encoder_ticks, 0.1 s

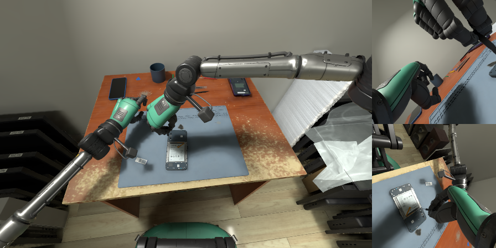R joints 99 23 -102 98 103 -52 -54, 436 63 848, 24 -6 -97, -45 88 -17, 0, tips 15 36 125, 21 47 122, 4 52 123, -9 33 67, -19 34 62. L joints 4 39 -20 109 -20 -3 45, 555 162 822, 74 -24 -63, -53 37 -76, 11, tips 17 -29 106, 18 -65 108, 7 -44 74, -10 -40 66, -21 -39 60. Torso joints 218. Base. Head 0 44. Camera 148 0 1259, 60 0 -80, 0 -100 0
3175,2313,883,3158,3224,1456,1439,0,15,36,125,21,47,122,4,52,123,-9,33,67,-19,34,62,2095,2487,1824,3292,1824,2012,2564,11,17,-29,106,18,-65,108,7,-44,74,-10,-40,66,-21,-39,60,218,0,0,2048,2050,2548

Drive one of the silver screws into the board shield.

3163,2299,901,3122,3280,1404,1293,0,15,41,123,21,46,121,4,50,122,-9,32,68,-19,33,63,2095,2488,1824,3293,1825,2011,2565,11,17,-28,106,18,-65,108,7,-44,74,-10,-40,66,-21,-39,60,217,0,0,2048,2050,2547
